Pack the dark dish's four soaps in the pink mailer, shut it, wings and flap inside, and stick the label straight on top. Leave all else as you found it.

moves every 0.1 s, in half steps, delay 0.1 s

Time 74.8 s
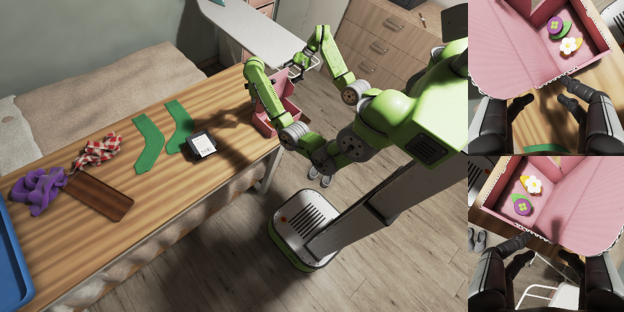C558 R583715507461592489411466529041t518471647i518528646m482528647r482472646e648689457 L539715472519591536511535407041t518528647i518472647m482472647r482528647e571691393

R509512484500500503500 L514512488502500501500t500499500
R514516480502500504500 L517516483503500502500
R515520479503500502500 L518520481503500502500
R517522480503500502500 L518522481503500502500
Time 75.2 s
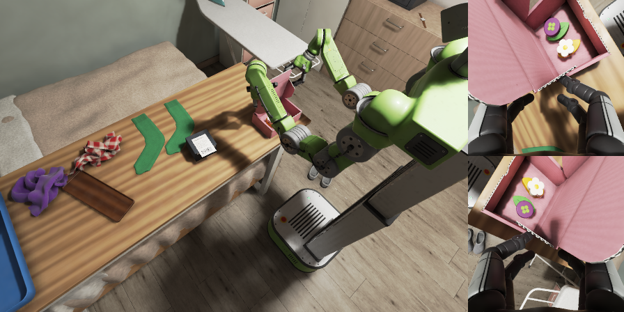C558 R584718504460591489411464529040t518473646i518528646m482528647r482472646e651692453 L542718469518591537511536407040t518528646i518472647m482472647r482528647e573694390

R517524480503500502500t501501501 L515524481503500502500
R515526481503502502500t501500501 L515528481503500502500
R513528482503500502500 L515528481503500502500
R513532482503500502500 L514530483503500502500i500501500
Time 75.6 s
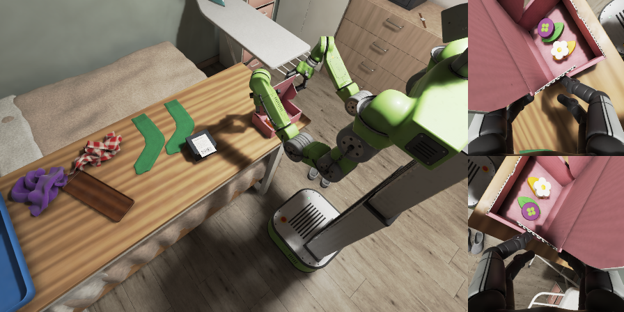C558 R587723500458591492412462528040t519473647i518529646m482528647r482472646e655698448 L545723466517590540510538408041t518528646i518471647m482472647r482528647e577699385

R511532484503500502500 L512532486503500502500
R509532487505500503500i500498500 L511532488504500505500i500502500
R508532489504500505500t500501500 L510532490
R510530490504500505500 L510530490503500502500i500503499
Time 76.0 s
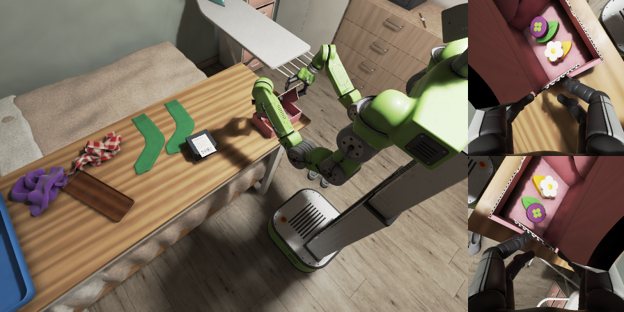C558 R590730497457590494413460527042t519472647i518529646m482528647r482472646e659703443 L548730463514590542509541409042t518528647i518470647m482472647r482528647e581704380

R509524491t499501500i500497500 L509524491505498503500
R507522490503500502500 L507524490505498503500i500504499
R506520492 L504522491503500502500
R506518495i500497500 L503518492t500498500
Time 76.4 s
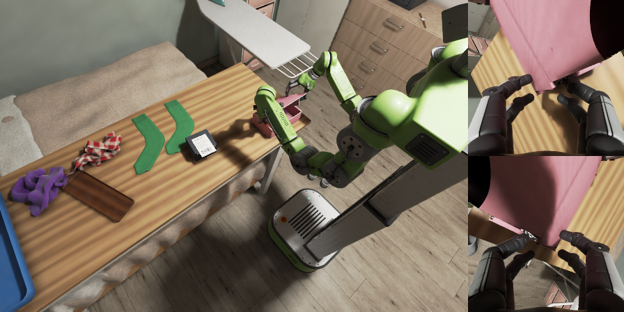C558 R591735495454589496414457526042t518471647i518529647m482528647r482472646e662706439 L549735461512589545508544411042t518529647i518471646m482472647r482528647e585708375

R507516497t500502499i500496500 L503516492i500504500
R507512497 L502512494
R506504499t501502499 L497504493
R506480512498502496500 L483476496495500497500i500505500
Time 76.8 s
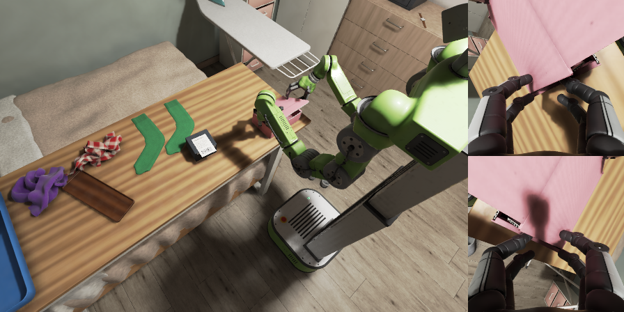C558 R593739495454589497414456526042t518472647i518530647m482528647r482472646e663708437 L549739460512588545508545411042t518529647i518471647m482472647r482528647e586709373

R507454522493500493500i500495499 L471452499490504493500
R504434525495492489500 L470450511493518500500
R503426519501482488500t500499500 L482466522498532506500t500501500i500499500
R502418504511472491500i500501500 L494484525502542511500i500497500
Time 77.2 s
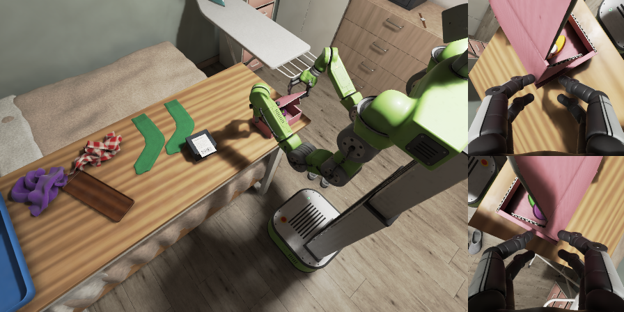C558 R594731498458590493412461525037t519473646i518526646m482528647r482472646e660703443 L545732460516590541503541409036t518527647i518475647m482472647r482528647e580704379

R502414487519462491500i500502500 L502494528506548516500
R500414478521456490500i500503500 L507500529507552517500
R495420472520456489500 L507502529507552517500
R481438460518456488500 L505504531510550517500
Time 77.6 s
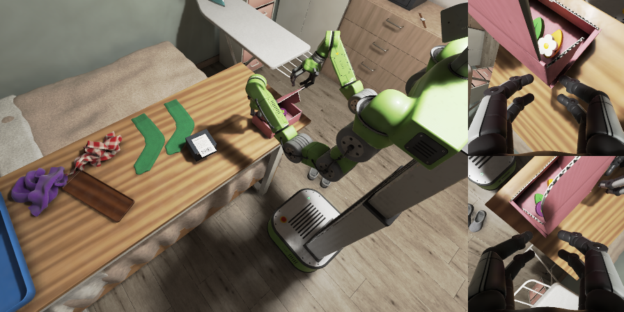C558 R594713497466594494406466497039t519472646i518527646m482528647r482472646e656691447 L544730467521591537467542415040t518528647i518472647m482472647r482528647e576700386

R470456442516456487500 L506504533510550517500
R459474425518456485500 L505502531507552517500
R452486415518458485500 L505500531507552517500
R452492418514462488500 L505502531510550517500
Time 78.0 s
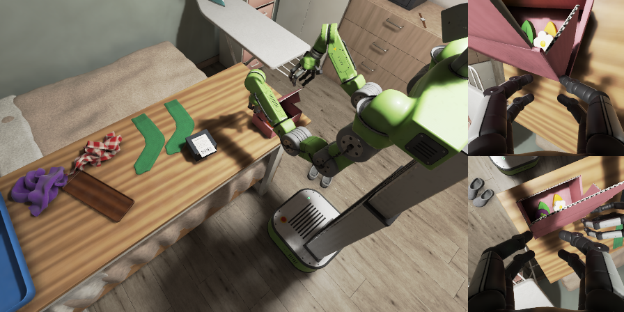C558 R589703488475597497409476466040t519472646i518528646m482528647r482472646e652680441 L545731473523591534437541434041t518528647i518472647m482472647r482528647e574696392

R458494427511468488500 L505502531510550517500
R470496442509476491500 L507502532509552519500
R480496462506484495500 L507502532509550519500
R492498480501490498500t500501501 L507502532507550517500
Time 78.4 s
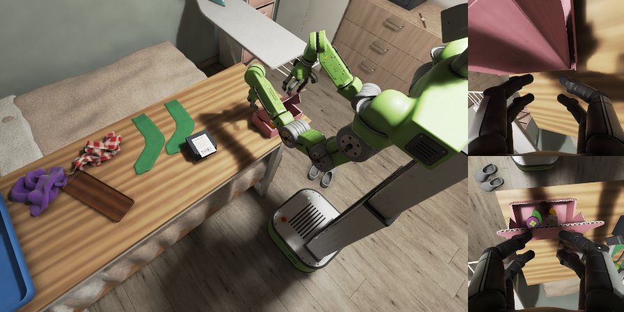C558 R579702471486599503421490440041t519472646i518528646m482528647r482472646e647676434 L547732481524592530410533472041t518528647i518472647m482472647r482528647e572692399

L510500531509550516500
L508502530510552517500e495472531
L507502532509552519500e497470529
L507502532509550519500e497470532
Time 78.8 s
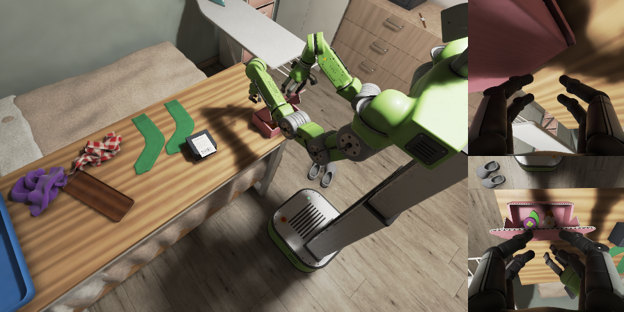C558 R578702469487599502423491436040t519473647i518528646m482528647r482472646e646675433 L548733488524593526403522511041t518528647i518472647m482472647r482528647e572686405

Rt500499499 L507502529509550516500
R501498498 L507502529509550516500
L508502530509550519500
L507502529509548519500
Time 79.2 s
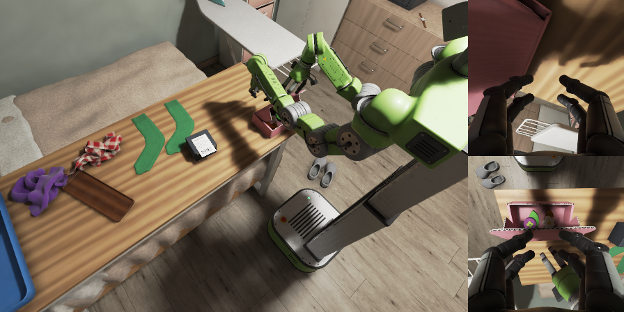C558 R578702469487599502423491436040t519472647i518528646m482528647r482472646e646675433 L549734494522595523411510544041t518528647i518472647m482472647r482528647e571680412

L506500526509544516500
L505500521506534512500
L504500512504524508500
L502498504502512504500
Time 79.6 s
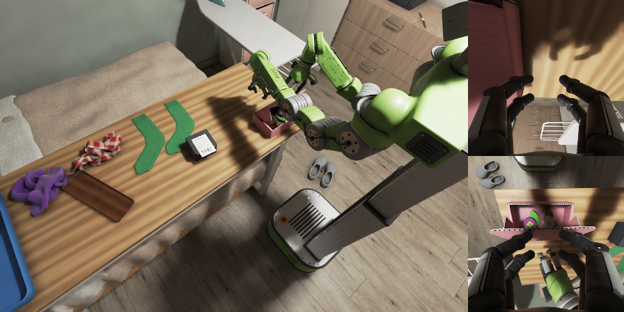C558 R578702469486599502423491436041t519472646i518528646m482528647r482472646e646675433 L550735501519596522433496574041t518528647i518472647m482472647r482528647e572675417

hold
L501498498
hold
hold
R513508482500504500500t500502500i500497500m500496500r500503500 L506522495500502500500
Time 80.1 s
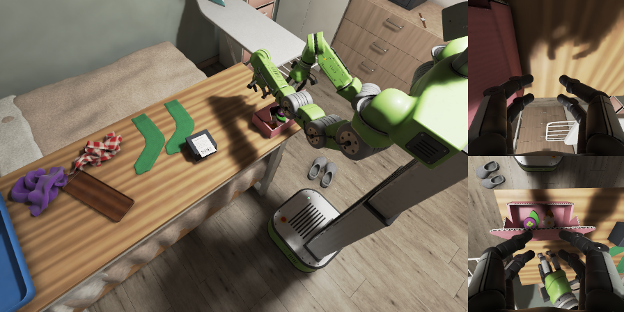C558 R578702469486599502423491436041t519472646i518528646m482528647r482472646e646675433 L550735502518596522437495577041t518528647i518472647m482472647r482528647e571674418

R525520464500506500500t500508500i500492500m500491500r500509500 L510546492
R534532455t500511500i500489500m500488500r500512500 L512554489502502501500
R536540452t500511500i500489500m500489500r500511500 L512546489502504501500
R536550452t500502500i500496499m500495499r500504499e542538471 L512528486
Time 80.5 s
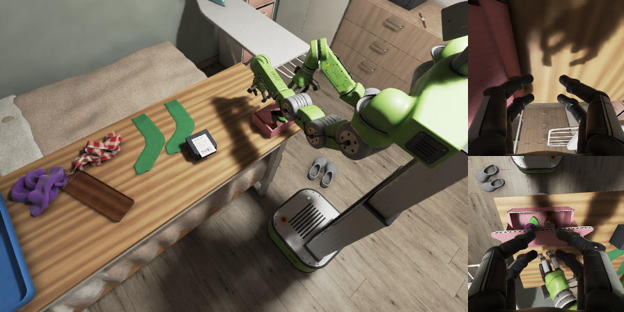C558 R582706463486599503422491438027t518479646i518522646m482521647r482479647e652679429 L552743501518596521438495578041t518528647i518472647m482472647r482528647e572677418

R534558455t500506498i500490496m500489496r500510496 L510512485
R531568459t500511496i500483494m500483493r500517494 L508504489
R529574462t500513495i500482493m500482492r500518493
R527580465t500509497
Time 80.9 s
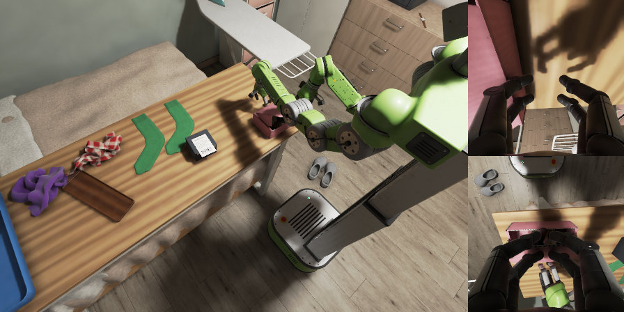C558 R589716454486599503422491438011t518485645i518513644m482511645r482488644e661689423 L554748499519596521439494579040t518528647i518472647m482472647r482528647e574681415

R522580472t500494504i500510505m500508504r500492504
R515574479m500509504r500491504
R510566485
R506554492r500493502
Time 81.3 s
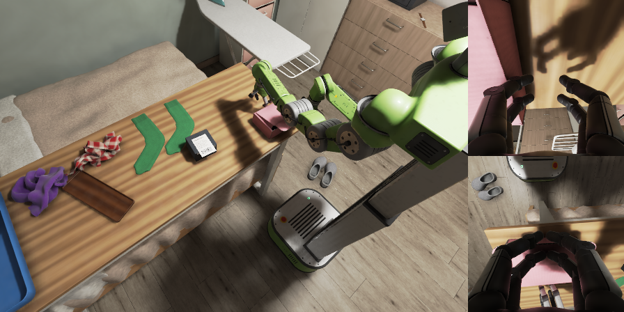C558 R594735447487599503422491438007t518488646i518510645m482511645r482491644e669701419 L554748499519596521439494579040t518528647i518472647m482472647r482528647e574681415

R502544497m500501500r500494502
R503536500r500495502
R500528500r500495502
R500526500r500495503
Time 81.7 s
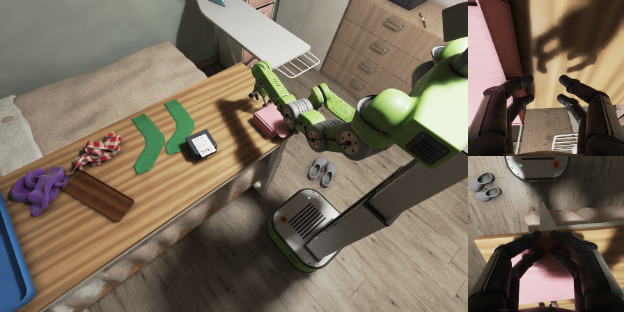C558 R594745447487599503422491438012t518486647i518514647m482514646r482488645e672705418 L554747499519596521439494579040t518528647i518472647m482472647r482528647e574681415

R498524503r500494503
R495522507
R495520507r500494503
R498518503r500493504
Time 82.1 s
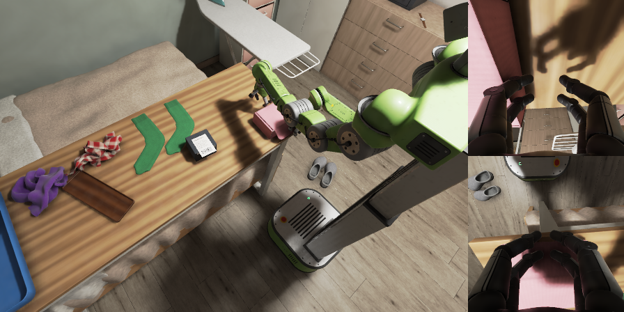C558 R594749447486599503422491438012t518486647i518514647m482514646r482488645e672707418 L554747499519596521439494579040t518528647i518472647m482472647r482528647e574681415

R504518498
R507522493r500492504
R509526491r500491504
R506526495r500491504
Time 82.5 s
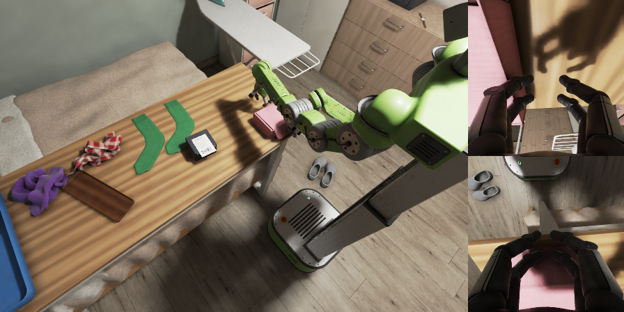C558 R594752447486599503422491438012t518486647i518514647m482514646r482488646e672708418 L554747499519596521439494579040t518528647i518473647m482472647r482528647e574681415

R501522498r500491504
R495508507
R492494511 Li500498500
R491484513m500500501r500499500
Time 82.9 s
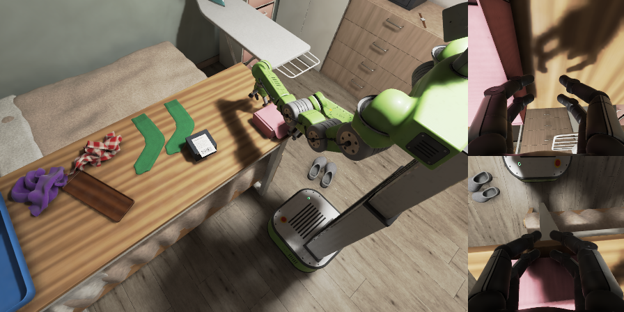C558 R594757447487599503422491439012t518486647i518514647m482514646r482481650e673709417 L554747499519596521439494579038t518528647i518474646m482472647r482528647e574681416

R489478512m500501501r500501499 Li500495501
R489472512r500503498 Li500492501
R490470510r500504498 Li500491502
R490468510m500502501r500505497 Li500490502
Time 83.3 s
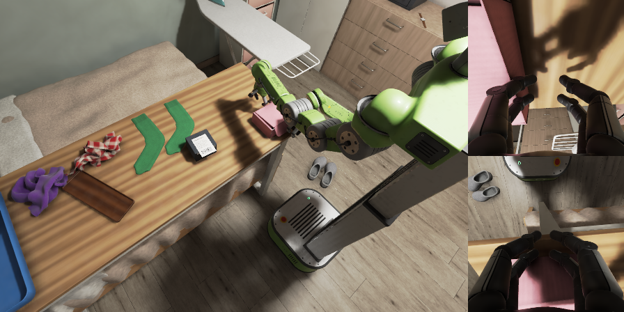C558 R593754449487599502422491439012t518486647i518514647m482513646r482480649e671708418 L553747499519596521439494579035t518528647i518478646m482472647r482528647e574680416

R492468511r500506497 Li500489502
R489466512m500502501 Li500489501
R489468512r500505498 Li500488501
R488470514
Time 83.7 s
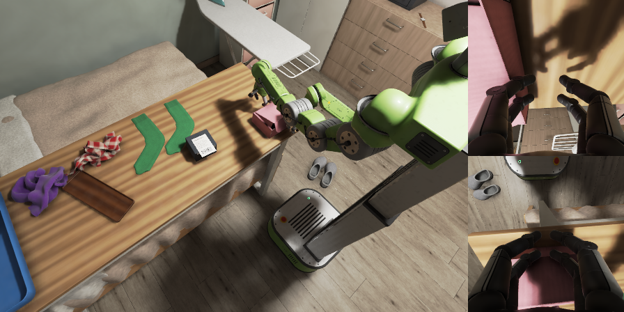C558 R591748451487599502422491439012t518486647i518514647m482514647r482484647e668706420 L553747499519596521439494579037t518528647i518475647m482472647r482528647e574680416

R489472516m500502500r500505499e480480511 Li500489500e500502500
R485476519
R483482520
R481488523 Li500493500
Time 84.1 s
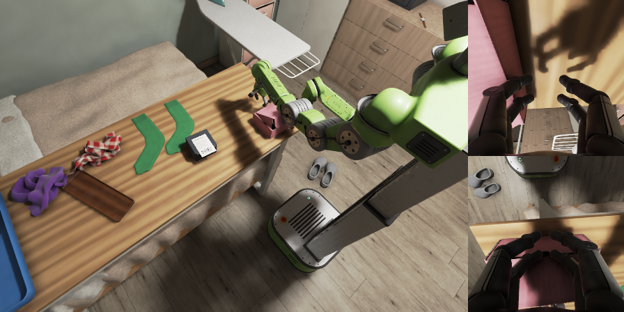C558 R589743454487599502422491439012t518486647i518514647m482515647r482486646e664703422 L553747499519596521439494579042t518528647i518471647m482472647r482528647e574681416

R480492525
R486494517 Li500494500
Rm500499500r500501500 Li500495500
L503500495
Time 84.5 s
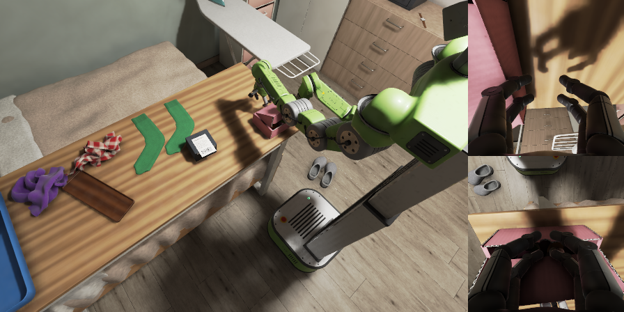C558 R585741459487599502422491439012t518486647i518514647m482515647r482487646e659701425 L553747499519596521439494579043t518528647i518470647m482472647r482528647e574681416

Li500496501
L503498495
R502498497 L507490490i500497501
Rr500501500 L510478485
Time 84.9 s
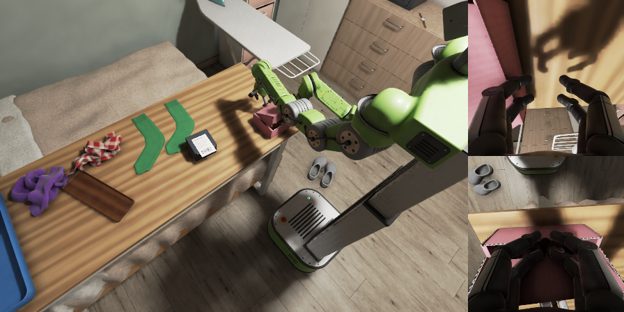C558 R585741459487599503422491438012t518486647i518514647m482515647r482487646e659701425 L553747499519596521439494579042t518528647i518470647m482472647r482528647e574681415

R501498496r500501500 L515472481
Rm500499500r500499500 L517472480i500497500
L520472475i500498500
L522472472i500498500
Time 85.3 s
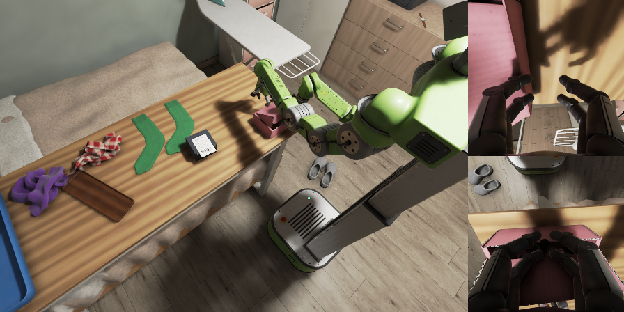C558 R585741459487599503422491438012t518486647i518514647m482514647r482487647e660701424 L556742496518596522439494579042t518528647i518470647m482472647r482528647e576684412

L526470467i500499500
L527468465500500500500
L526468467i500501500
L523474470502500501500
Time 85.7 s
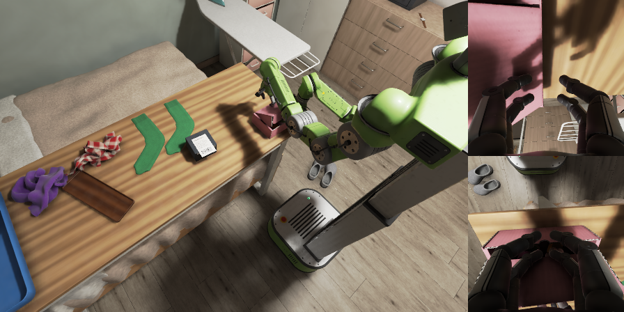C558 R585741459487599503422491438012t518486647i518514647m482514647r482486646e660701424 L561735489518596522439493579042t518528647i518470647m482472647r482528647e580688405

L519488477
R502500497 L514502483502502501500
R503500495 L512508486502502501500
R506498495 L509512487503500502500
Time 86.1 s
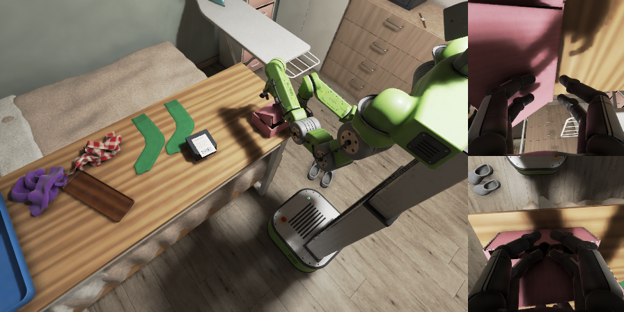C558 R585741458487599503422491438012t518486647i518514647m482514647r482486646e660701424 L565732484517596524439491579036t518528647i518476646m482472647r482528647e583691400

R511498488 L508514489503500502500i500492502
R514496480r500500501 L509518487505500503500i500491502
R519494472 L510520490505500503500i500490502
R526490467 L507520490505500503500i500491502
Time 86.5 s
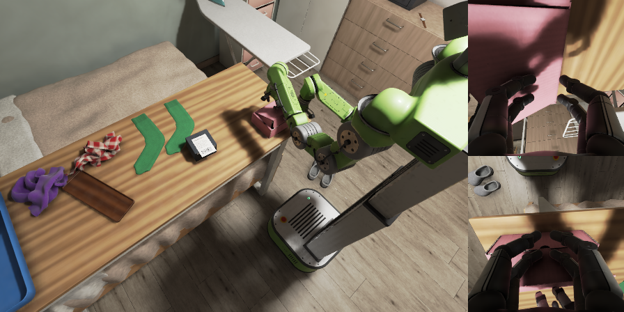C558 R587741456487599503422491438012t518486647i518514647m482514647r482486647e662702423 L566735482515595526440488579037t518528647i518476646m482472647r482528647e585695396

R530486465 L507520490505500503500i500491502
R528480463r500500499 L507520493
R526472467 L506520495503500502500i500491502
R523466470 L503516495
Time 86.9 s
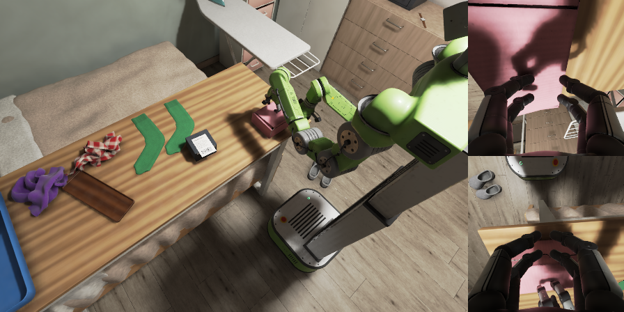C558 R593738449486599503422491438012t518486647i518514647m482514647r482486647e668702419 L567739481513595529440484578039t518528647i518473646m482472647r482528647e586698393

R520470475 L502510497i500492501
R515476479
R508486489
L501506498
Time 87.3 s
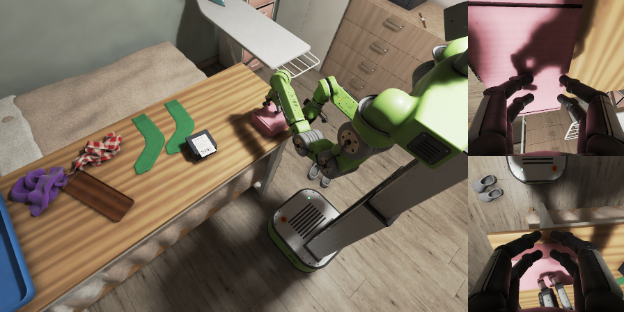C558 R597731443486599503422491438012t518486647i518514647m482514647r482486646e672699417 L568740481512595530440482578040t518528647i518472646m482472647r482528647e587699392

hold
hold
hold
hold
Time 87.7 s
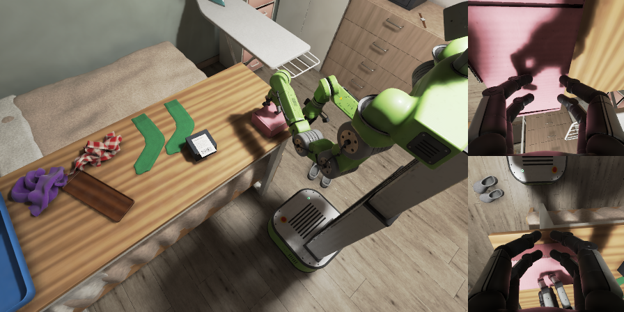C558 R597731443487599503422491438012t518486647i518514647m482514647r482486646e672699417 L568740481512595530440483578042t518528647i518471646m482472647r482528647e587699392

R512490518503496500500 L502474497t500494500i500503501m500505500r500495500
R525478542506490499500 L501446496503498502500i500504501
R537468562507486497500 L499428487508494513500i500506500m500505500r500495500
R543462574508484496500 L499430473516488526500t500499500i500503499m500501500r500499500
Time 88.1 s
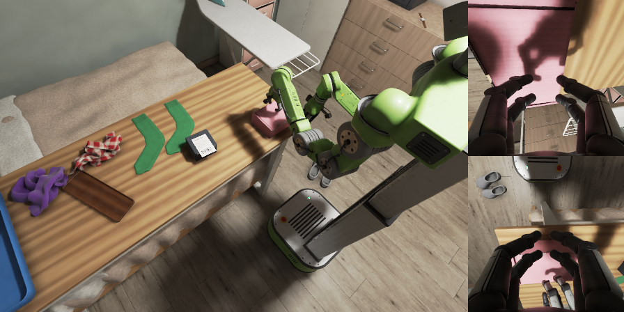C558 R600728449487599504425493434012t518486647i518514647m482514647r482486646e673697417 L567733480510594532440480577034t518523647i518473647m482476647r482524647e587698392

R547458579510482497500 L499452456526480543500t500495499i500507498m500506499r500494499
R548456582510480497500 L498478440534474556500t500499500i500504500m500501500r500499500
R546456584511480495500e491472516 L495490433540472562500i500502500
R545458583511480495500e484484523 L494492435541472563500t500502500e541540361
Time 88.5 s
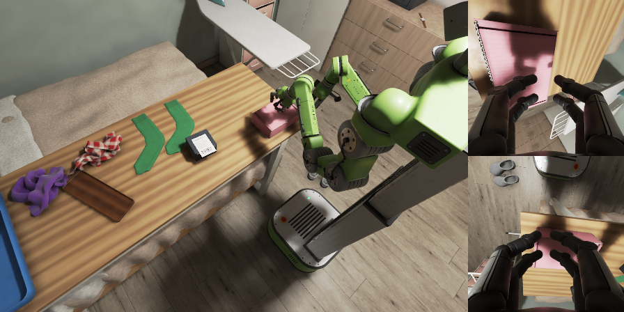C558 R611719467488599508435498424012t518486647i518514647m482514647r482486646e673691419 L566724470473583550441445560026t518520647i518478646m482479646r482521646e596705375

R543462579510482497500e484488526 L492492441538472561500e518510418
R537466570508484496500e487484525 L494492449535476554500e508506447
R529474552508488496500e491490520 L497498459529484542500e500510454
R519480535506492499500 L499498470521490532500
